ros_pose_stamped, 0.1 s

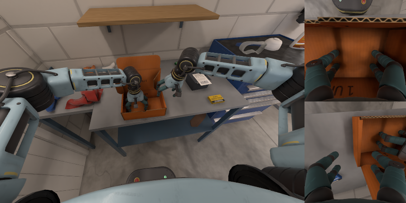R 497 -125 108, 23 21 -95, -2 98 21, 76, tips 19 -46 131, 19 46 131, -19 48 131, -19 -46 131. L 481 42 17, 0 1 -100, -3 100 1, 74, tips 19 45 131, 19 -45 131, -19 -47 131, -19 45 131. Base. Head -6 52. Camera 124 -8 513, 61 -6 -79, -10 -99 0
right_pose: {position: {x: 0.4973, y: -0.1254, z: 0.1076}, orientation: {x: 0.000, y: 0.988, z: 0.106, w: 0.116}}
right_gripper: {position: 0.0756}
right_thumb: {thumb_x: 0.0185, thumb_y: -0.0458, thumb_z: 0.1314}
right_index: {index_x: 0.0186, index_y: 0.0460, index_z: 0.1309}
right_middle: {middle_x: -0.0186, middle_y: 0.0477, middle_z: 0.1310}
right_ring: {ring_x: -0.0186, ring_y: -0.0456, ring_z: 0.1309}
left_pose: {position: {x: 0.4809, y: 0.0424, z: 0.0165}, orientation: {x: 0.014, y: -1.000, z: -0.003, w: 0.001}}
left_gripper: {position: 0.0739}
left_thumb: {thumb_x: 0.0186, thumb_y: 0.0451, thumb_z: 0.1313}
left_index: {index_x: 0.0186, index_y: -0.0450, index_z: 0.1307}
left_middle: {middle_x: -0.0186, middle_y: -0.0473, middle_z: 0.1307}
left_ring: {ring_x: -0.0186, ring_y: 0.0449, ring_z: 0.1311}
base: {forward: 0.0000, left: 0.0000, turn_left: 0.000}
head: {pan: -0.105, tilt: 0.908}

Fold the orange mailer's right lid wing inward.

right_pose: {position: {x: 0.4846, y: -0.1587, z: 0.1108}, orientation: {x: -0.007, y: 0.993, z: 0.105, w: 0.058}}
right_gripper: {position: 0.0762}
right_thumb: {thumb_x: 0.0185, thumb_y: -0.0460, thumb_z: 0.1314}
right_index: {index_x: 0.0186, index_y: 0.0464, index_z: 0.1315}
right_middle: {middle_x: -0.0186, middle_y: 0.0502, middle_z: 0.1304}
right_ring: {ring_x: -0.0186, ring_y: -0.0460, ring_z: 0.1308}
left_pose: {position: {x: 0.4809, y: 0.0428, z: 0.0041}, orientation: {x: 0.014, y: -1.000, z: -0.002, w: 0.001}}
left_gripper: {position: 0.0744}
left_thumb: {thumb_x: 0.0186, thumb_y: 0.0430, thumb_z: 0.1314}
left_index: {index_x: 0.0186, index_y: -0.0486, index_z: 0.1309}
left_middle: {middle_x: -0.0186, middle_y: -0.0433, middle_z: 0.1317}
left_ring: {ring_x: -0.0186, ring_y: 0.0446, ring_z: 0.1311}
head: {pan: -0.104, tilt: 0.907}
